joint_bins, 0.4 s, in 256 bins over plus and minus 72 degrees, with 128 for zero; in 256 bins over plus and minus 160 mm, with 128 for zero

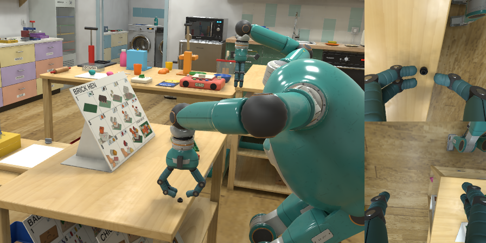R joints 129 145 -72 130 117 -107 -72, 248 -461 943, 0 1 -100, 0 100 1, 126, tips 0 -75 146, 12 74 147, -12 74 147. L joints 85 99 -61 130 -89 76 -129, 395 319 738, -2 0 -100, -100 6 2, 26, tips 0 22 129, 12 -21 131, -12 -21 131. Torso joints 310. Base. Camera 286 1335 1251, 11 -95 -28, -99 -13 5

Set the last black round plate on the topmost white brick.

128 128 128 128 128 128 128 255 128 128 128 128 128 128 128 128 128 125 125 125 126 123 124 129 53 128 128 128 128 128 128 128 128 128 129 128 128 128
